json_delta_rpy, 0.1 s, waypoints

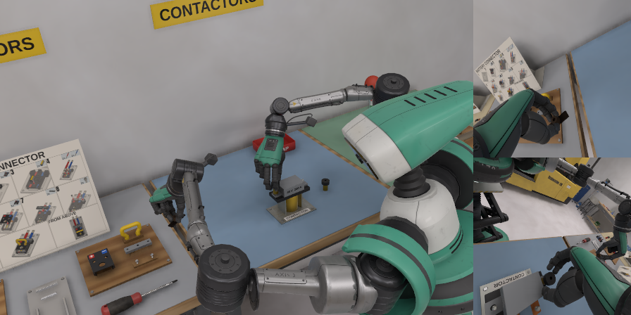R 521 -96 121, 1 -1 -100, -23 97 -1, 32, tips 15 23 125, 24 70 125, 6 70 125, -10 40 65, -21 39 59. L 675 180 122, 0 0 -100, -100 7 0, 8, tips 15 -35 124, 23 -59 125, 6 -57 125, -10 -43 56, -22 -42 51. Base. Camera -110 856 896, 54 -67 -51, -81 -58 -9

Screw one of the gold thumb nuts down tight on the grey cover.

{"right": {"position": {"x": -0.3, "y": 0.9, "z": -0.2}, "rotation": {"roll": 0.2, "pitch": 0.5, "yaw": 30.0}, "grip": 0.34, "thumb": {"thumb_x": -0.1, "thumb_y": -0.6, "thumb_z": 0.0}, "index": {"index_x": -0.1, "index_y": -0.8, "index_z": 0.0}, "middle": {"middle_x": 0.0, "middle_y": -0.8, "middle_z": 0.0}, "ring": {"ring_x": 0.0, "ring_y": 0.1, "ring_z": 1.0}, "little": {"little_x": 0.2, "little_y": 0.0, "little_z": 0.5}}, "left": {"position": {"x": -1.0, "y": -0.3, "z": 0.3}, "rotation": {"roll": -0.4, "pitch": 0.4, "yaw": 0.0}, "grip": 0.00, "thumb": {"thumb_x": 1.3, "thumb_y": -11.1, "thumb_z": -3.6}, "index": {"index_x": -0.2, "index_y": 6.9, "index_z": -2.7}, "middle": {"middle_x": -0.3, "middle_y": 5.7, "middle_z": -2.7}, "ring": {"ring_x": -0.1, "ring_y": -0.3, "ring_z": -0.3}, "little": {"little_x": 0.4, "little_y": 0.0, "little_z": 0.0}}, "base": {"forward": 0.0, "left": 0.3, "turn_left": 0.0}}
